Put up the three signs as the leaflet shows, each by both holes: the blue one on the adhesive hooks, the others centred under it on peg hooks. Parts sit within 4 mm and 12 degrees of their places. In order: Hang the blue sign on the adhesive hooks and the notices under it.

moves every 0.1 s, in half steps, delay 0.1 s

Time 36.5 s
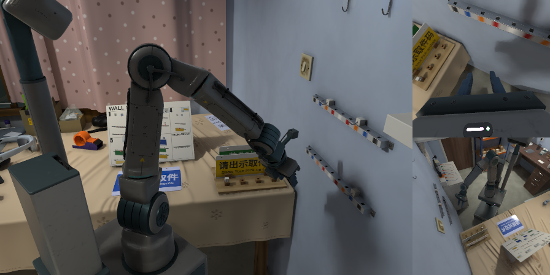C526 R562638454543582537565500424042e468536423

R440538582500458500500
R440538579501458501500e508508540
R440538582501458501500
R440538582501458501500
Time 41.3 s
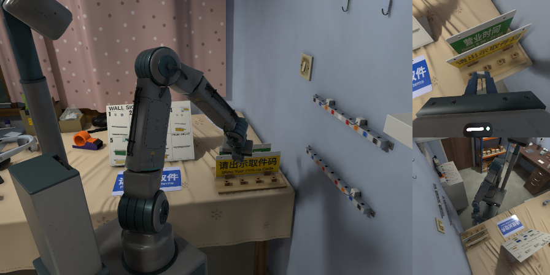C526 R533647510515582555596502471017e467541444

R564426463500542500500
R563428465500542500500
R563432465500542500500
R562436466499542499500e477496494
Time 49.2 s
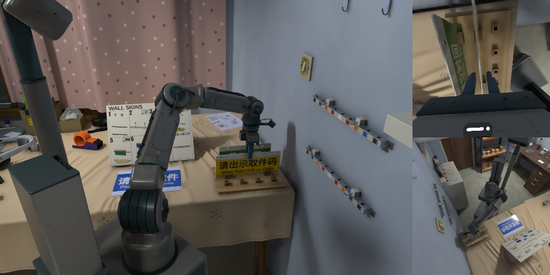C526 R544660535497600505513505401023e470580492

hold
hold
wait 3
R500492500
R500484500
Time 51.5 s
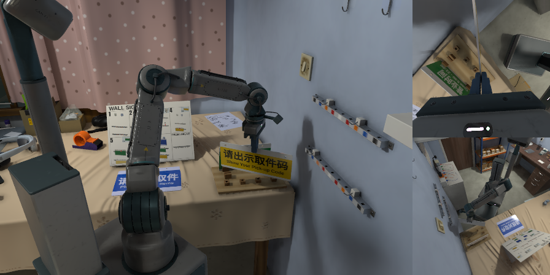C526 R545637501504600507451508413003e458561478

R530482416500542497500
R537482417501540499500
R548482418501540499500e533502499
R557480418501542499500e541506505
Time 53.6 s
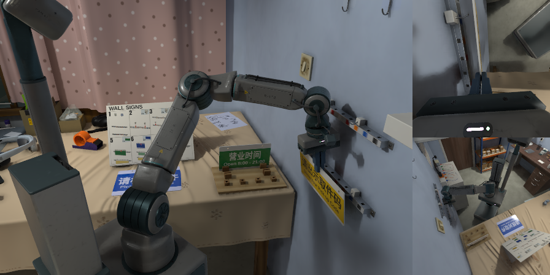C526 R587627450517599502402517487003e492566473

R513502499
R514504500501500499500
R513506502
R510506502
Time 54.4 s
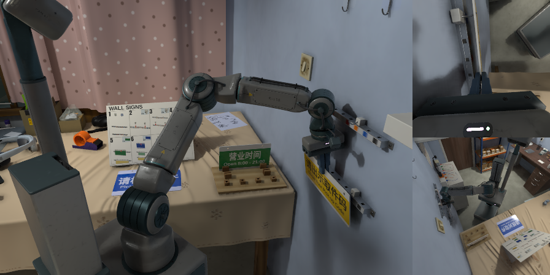C526 R591629450518598502403518487003e495568472

hold
hold
hold
R500500500500500500510
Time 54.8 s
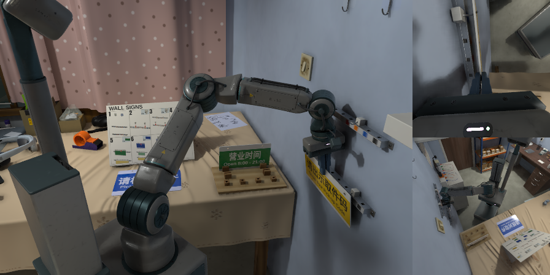C526 R591630451518598502403518487003e496568473

hold
hold
hold
R501498499500500497500e497504506
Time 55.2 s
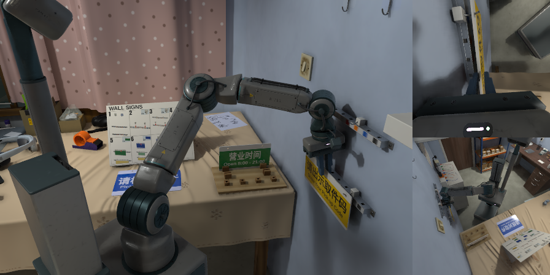C526 R591630451518598502403518487013e496568473

R506498500502500490500
R510496502503500483500
R514494500502500476500
R514494500502500479500
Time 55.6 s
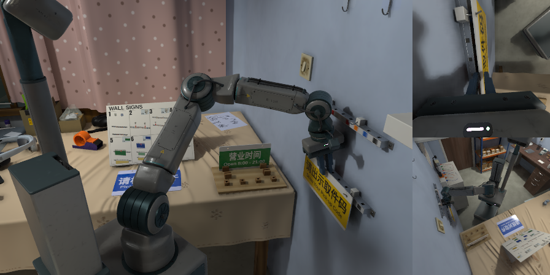C526 R593629451526596504404526488013e494568473

R507498502502500487500
R503496500
R497492500
R493482498
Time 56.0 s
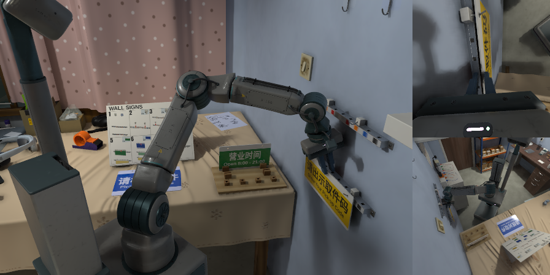C526 R594628451534594504407534488013e490566474

R486472497
R472468497
R452472496
R444478493e449480502
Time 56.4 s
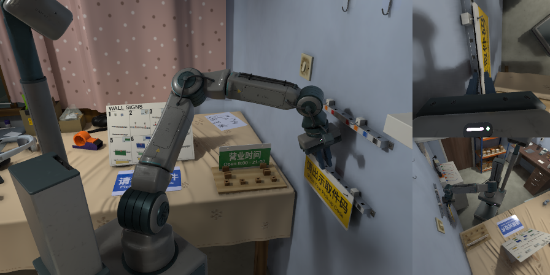C526 R590623450534594504407534488013e487564473

R452486493
R469494494
R486498497
hold
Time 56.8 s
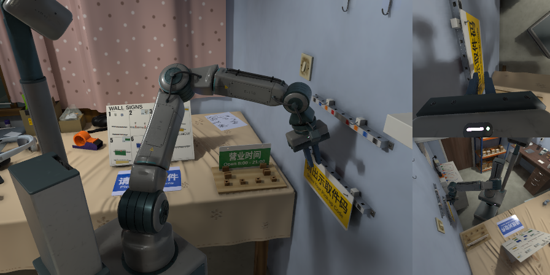C526 R581621449534594504407534488013e478560473

hold
hold
hold
R493502518499492501500
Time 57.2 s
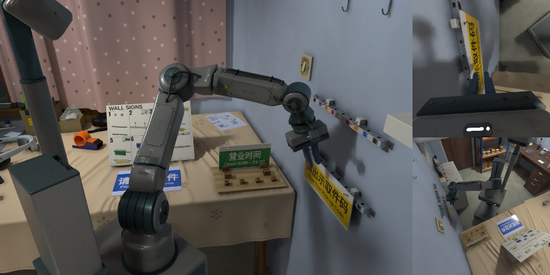C526 R581620449534594504407534488013e478560473

R484506541497482503505
R472512566496472504500
R466516580494464506504
R460516588493460507500e466502511
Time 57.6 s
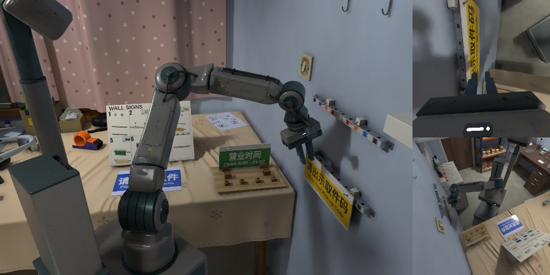C526 R577623461530595507410531471022e473559474

R460516591493458507503e469504513
R460518591494460506500e471504511
R460518591494460506504e474502508
R459516590494460506500e480504508
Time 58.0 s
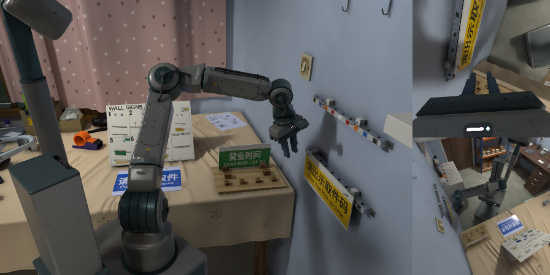C526 R570626477525596510419526448028e468560476

R460516591493458507500e484506510
R461518590493458507500e491510511
R464518590494460506500e494512514
R464516590494460506500e498514516
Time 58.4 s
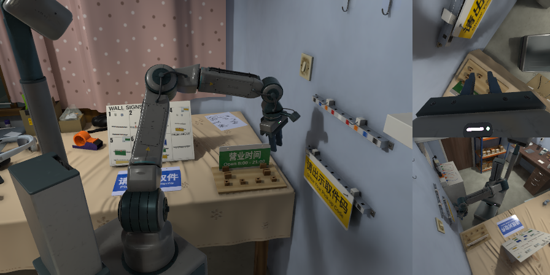C526 R562629495517598511436520425029e465561478

R467516590494460506500e502518517
R467518590494460506500e507522519
R468518588494460506500e511524520
R467516590496460507500e514526520
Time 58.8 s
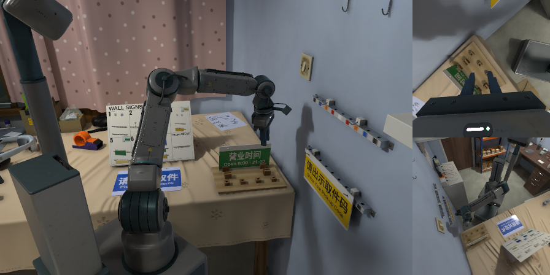C526 R554633516510599510462513408029e465566482

R467516590494458508500e516530523
R467516590494458506500
R468518588494460506500
R467518587494460506500
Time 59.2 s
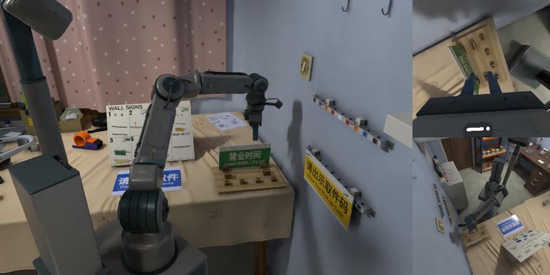C526 R548636532503600508486508401029e468571486

R470520584496462507500
R475534569497470506500
R483548546497480503500
R491552522499488501500e502534520
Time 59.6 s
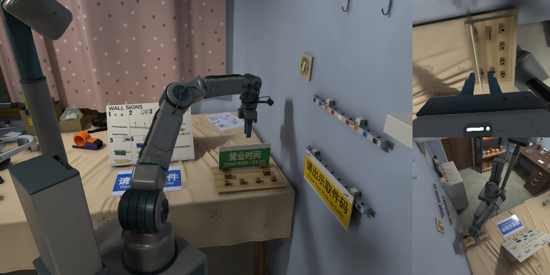C526 R543641547498600504509504401029e473579491

R496546510
R499528501
hold
hold
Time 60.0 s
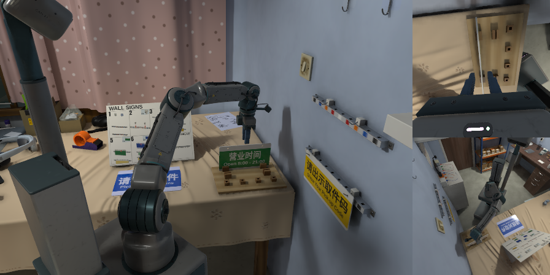C526 R542649549497600504513504401029e474585494

hold
hold
R500508500
R501516501500502500495
R501532501
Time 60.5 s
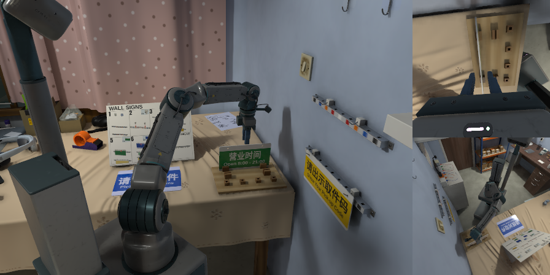C526 R542650549497600504513504401027e473584494

R501538501
R501536501
R501524501
R500512500
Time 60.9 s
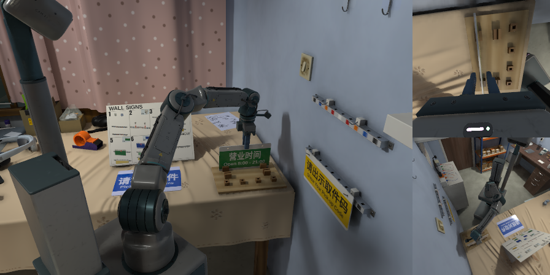C526 R542657550497600504512504401024e474587495

hold
hold
R500500500501500499476
hold
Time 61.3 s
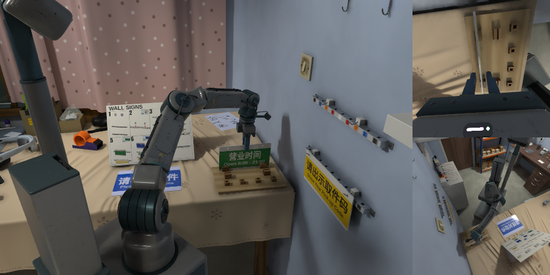C526 R542658550497600504512504401019e474587495

R500500500500500500500
hold
hold
hold
R501492499
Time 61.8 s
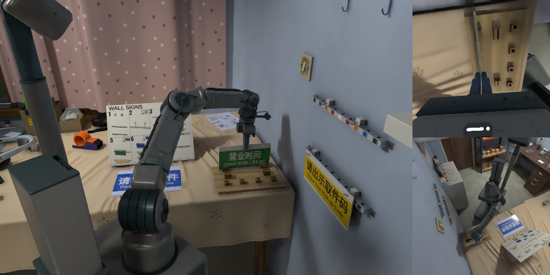C526 R542658550498600504512504401003e473587495

R501484499
R501474499
R500470497
R500464497
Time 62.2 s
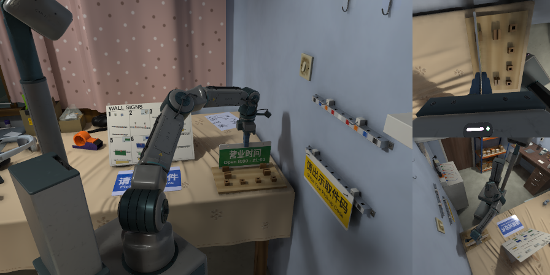C526 R542654550498600504512504401003e474586494

R497460497500502500500
R480448491500512500500
R465436481501522499500e454460486
R473428454501532499500
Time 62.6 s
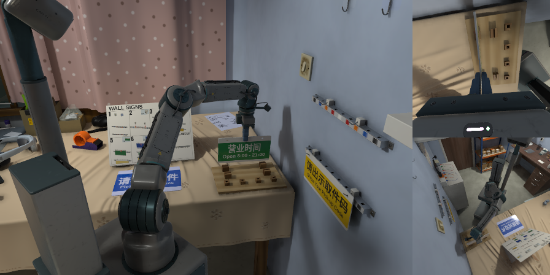C526 R540645548498600504507504400003e473582493

R494430428501538499500
R512434408501540499500
R516434404500540497500
R516436401500540497500e474452461
